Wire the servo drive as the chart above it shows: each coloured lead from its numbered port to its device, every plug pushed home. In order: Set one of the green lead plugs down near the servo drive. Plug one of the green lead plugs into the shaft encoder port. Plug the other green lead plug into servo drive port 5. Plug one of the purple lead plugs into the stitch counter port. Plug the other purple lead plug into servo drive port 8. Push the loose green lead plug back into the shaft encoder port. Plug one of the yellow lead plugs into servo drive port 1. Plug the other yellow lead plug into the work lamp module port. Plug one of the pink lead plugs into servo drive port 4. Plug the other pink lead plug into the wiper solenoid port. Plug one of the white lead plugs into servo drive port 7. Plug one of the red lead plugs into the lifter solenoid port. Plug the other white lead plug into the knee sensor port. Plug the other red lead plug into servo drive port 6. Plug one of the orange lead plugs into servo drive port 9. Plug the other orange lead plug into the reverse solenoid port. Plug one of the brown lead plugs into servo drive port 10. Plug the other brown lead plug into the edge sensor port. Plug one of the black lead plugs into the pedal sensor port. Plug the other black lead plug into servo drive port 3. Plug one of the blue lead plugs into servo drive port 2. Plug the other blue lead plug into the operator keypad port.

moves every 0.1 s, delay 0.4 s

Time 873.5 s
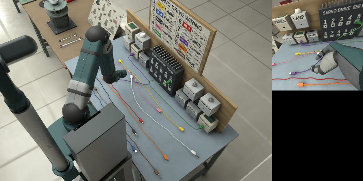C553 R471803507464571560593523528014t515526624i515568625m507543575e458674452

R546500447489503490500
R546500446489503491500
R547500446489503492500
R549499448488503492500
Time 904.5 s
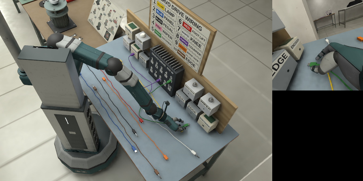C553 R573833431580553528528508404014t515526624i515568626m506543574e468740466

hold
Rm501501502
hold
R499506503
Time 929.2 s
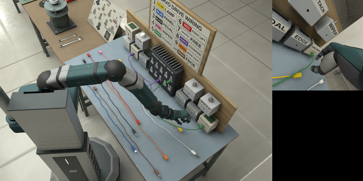C553 R568813425535592483593468517014t515526624i515567625m507543574e474698428

R498519500477483501500
R501521497482487501500
R503518496488492500500
R502511497494496500500
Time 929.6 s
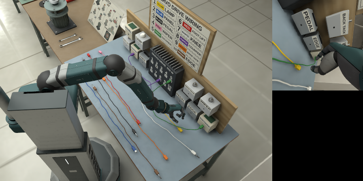C553 R562815430544577455578491562014t515526624i515567625m507543574e474698432

hold
hold
hold
hold
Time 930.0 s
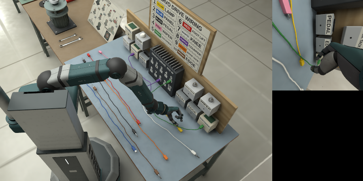C553 R563822428550568447569505572014t515526624i515567625m507543574e476705433

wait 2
R500498498505504501500
R499495496511509502500
R498492493517515503500
R497491490522519504500
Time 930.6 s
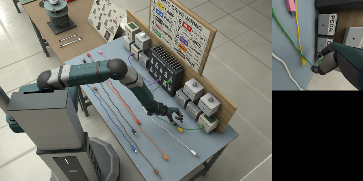C553 R563822428550568447569505572014t515526624i515567625m507543574e476705433

R496490489524521505500
R496490490524522505500
R496490489524523504500
R496490488524524503500
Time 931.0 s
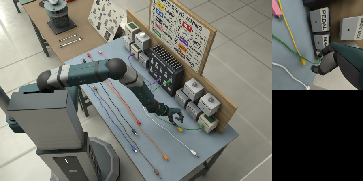C553 R562819425535584458585491553014t515526624i515567625m507543574e475701430

R496492488524524503500
R497495488523524501500
R497500489523524499500
R498503489523525496500
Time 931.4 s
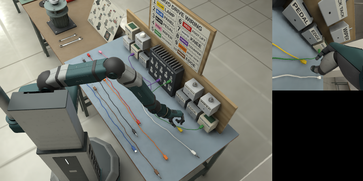C553 R560815421519596482597483515014t515526624i515567625m507543574e473696426

R500507490523524493500
R501511491523523491500
R501514491523522490500
R501514490524522489500
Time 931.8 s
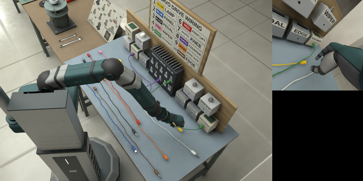C553 R559815418519598506596482478014t515526624i515567625m507543574e473695423

R501514491524521488500
R501515491525520488500
R501515492525519488500
R501515492524517489500
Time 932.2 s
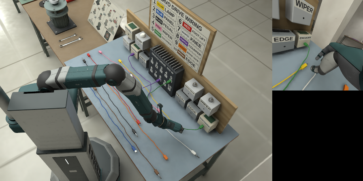C553 R560820415539587530580484442014t515526624i515567625m507543574e475702420

R503518495519512491500
R505521499513508493500
R507522503507503496500
R509521505502500499500
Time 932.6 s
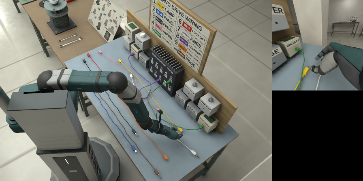C553 R561826413563564544558499419014t515526624i515567625m507543574e477713418

R510513506500499500500
R510505507500498500500
R510501507
R511501508500498500500
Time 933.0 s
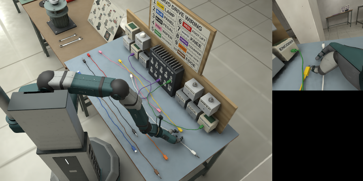C553 R565835414569555547553506415014t515526624i515567625m507543574e478726418

R512501508
R511501508500498500500i499501501
R510501508
R510501508500498501500
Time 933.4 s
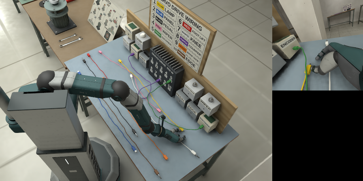C553 R569836417569554548555505416014t515526624i516567625m507543574e478729420

R510501508
R507501506500499500500i499502500
R497501498500500500500
R486500490500502500500i499502500
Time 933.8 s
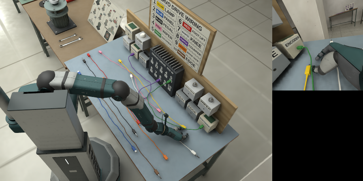C553 R574836420567555550557505418014t515526624i515566626m507543574e478731422

R479499485500503500500
R478496484500503501500
R480488486500503501500
R484481488500502500500i500499500
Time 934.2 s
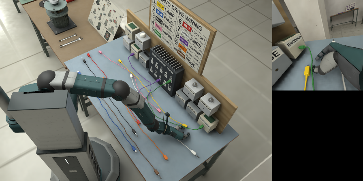C553 R573836420568555549556505417014t515526624i515567626m507543574e478730422

R487479491500502500500
R490482493
R494489497500501500500
hold
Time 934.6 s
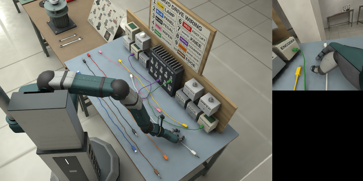C553 R564830413570555546552505415014t515526624i515568626m507543574e478722418

hold
hold
hold
R500497502494496501500
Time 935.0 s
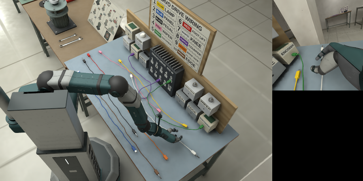C553 R562826412570555546552505414014t515526624i515567626m507543574e477716417

R500492505487492503500
R499487509479487505500
R499483512472482506500
R498481515468479506500
R499481516466477506500
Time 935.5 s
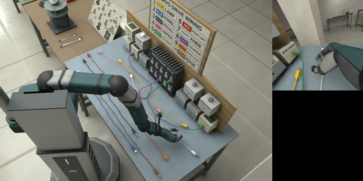C553 R561824413565563543558496419014t515526624i515567626m507543574e477714417

R500483517466476507500
R502485519466476506500
R505489519466475505500
R509493520466475505500
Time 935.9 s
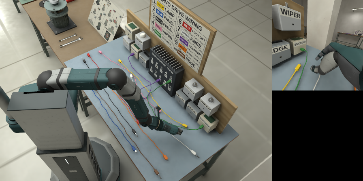C553 R560817418547585524581470450014t515526624i515567626m507543574e475703421

R512498519467475505500
R511503519469476504500
R510506516472478503500
R509508514474480502500
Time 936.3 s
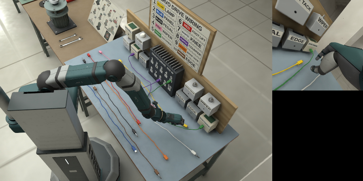C553 R562813424537593497593463495014t515526624i515567626m507543574e474697426

R507510512476481501500
R506512512476481501500
R506512511476481501500
R506512510477482501500
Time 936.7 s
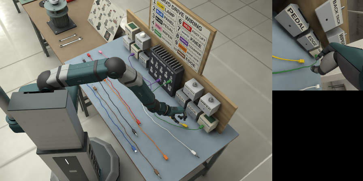C553 R566816429538587469589476540014t515526624i515567626m507543574e475700431

R505509508482485500500
R503507506487490500500
R501503503493495500500
R500501501498498500500
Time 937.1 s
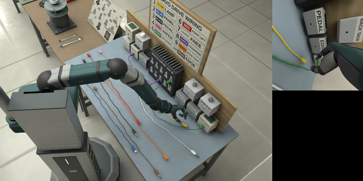C553 R570821433549572451571499570014t515526624i515567626m507543574e477706434

hold
hold
hold
hold
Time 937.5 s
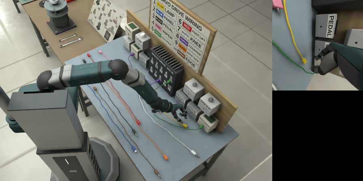C553 R571822434552568449566506575014t515526624i515567626m507543574e477708436

hold
R501503500
R503507499
R504511497500501500500
R505514497
R505517497
R504518498
R502516499
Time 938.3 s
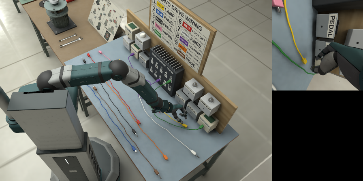C553 R572824434552568449566506575014t515526624i515567626m507543574e478712435

R501514499
R500511500
R500507500
hold
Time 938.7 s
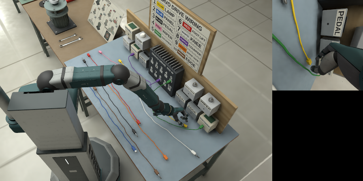C553 R574832433552568448567506574014t515526624i515567626m507543574e479719435

R500501500
hold
hold
Rt500503501i501494500
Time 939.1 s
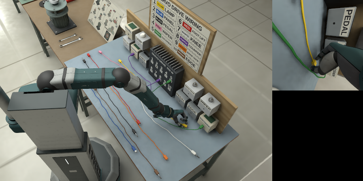C553 R574835433552568448567506574014t515526624i515567626m507543574e479723435

hold
Rt500504500i501493499
R500500500t500505500i501493500
Rt500505500
Rt500502500
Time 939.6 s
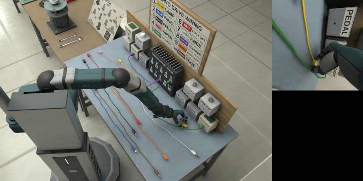C553 R574835433552568448567505574010t515528625i515563626m507543574e479723435

Rt501505498i501494497m500500499
Rt501510497i502490496m500500497
Rt501507498i501494497
Rm500500497
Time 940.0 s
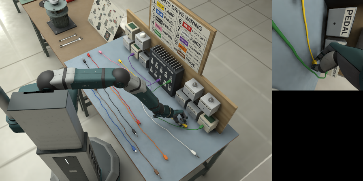C553 R574835433552568448567505574006t515531625i516559626m507543574e479723435

Rm500500497
Rt500506498m500500497
hold
R500498500m500500497
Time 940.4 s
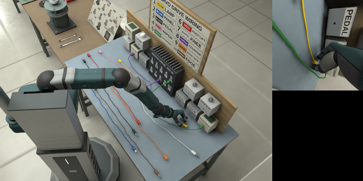C553 R574835433552568448567505574004t515532624i516559625m507543571e479723435

R498489502
R496478504m500500497
R492469506499499500500
R488462507498497501500m500501498
